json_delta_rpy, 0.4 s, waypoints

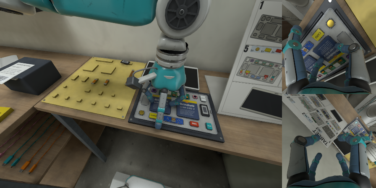R 442 -182 382, 10 -26 -96, 1 97 -26, 60, tips 0 -37 123, 36 0 123, 0 36 123, -36 0 123. L 366 5 21, 0 -1 -100, 1 100 -1, 44, tips 0 28 123, 80 0 119, 0 -29 122, -80 0 120. Base. Head 13 46. Camera 156 18 258, 68 16 -72, 22 -97 0

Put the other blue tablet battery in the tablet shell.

{"right": {"position": {"x": -0.9, "y": 0.2, "z": 0.5}, "thumb": {"thumb_x": 0.0, "thumb_y": 0.5, "thumb_z": -0.4}, "index": {"index_x": 0.3, "index_y": 0.0, "index_z": 0.1}, "middle": {"middle_x": 0.0, "middle_y": 0.3, "middle_z": 0.1}, "ring": {"ring_x": -0.3, "ring_y": 0.0, "ring_z": 0.1}}, "left": {"position": {"x": -0.5, "y": -0.2, "z": 0.2}, "grip": 0.42, "thumb": {"thumb_x": 0.0, "thumb_y": 5.2, "thumb_z": 1.1}, "index": {"index_x": 15.3, "index_y": 0.0, "index_z": -10.6}, "middle": {"middle_x": 0.0, "middle_y": -4.8, "middle_z": 0.3}, "ring": {"ring_x": -15.0, "ring_y": 0.0, "ring_z": -10.6}}, "base": {"forward": 0.1, "left": 0.0, "turn_left": 0.0}, "head": {"pan": -0.2, "tilt": -0.1}}
